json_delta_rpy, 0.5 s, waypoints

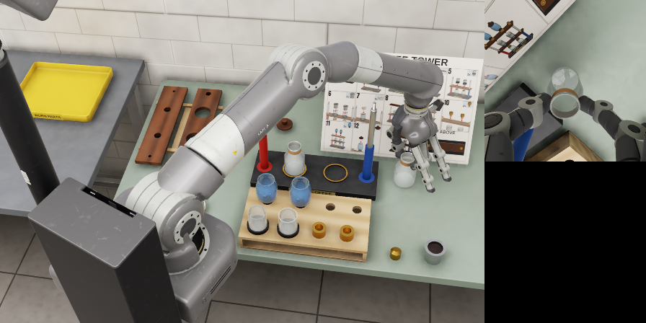R 742 -226 109, 0 0 -100, -38 -93 0, 32, tips 0 -29 175, 30 113 167, 0 26 178, -30 114 166. Base. Camera -469 -607 1451, 53 42 -74, 55 -83 -7

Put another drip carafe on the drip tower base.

{"arm": {"position": {"x": -69.8, "y": -11.8, "z": 56.2}, "rotation": {"roll": 0.1, "pitch": 0.3, "yaw": 4.6}, "grip": 0.11, "thumb": {"thumb_x": 0.0, "thumb_y": 9.6, "thumb_z": -2.8}, "index": {"index_x": 0.0, "index_y": -12.9, "index_z": 7.5}, "middle": {"middle_x": 0.0, "middle_y": -13.7, "middle_z": -4.2}, "ring": {"ring_x": 0.0, "ring_y": -14.4, "ring_z": 8.9}}, "base": {"forward": -0.2, "left": 0.0, "turn_left": 0.0}}
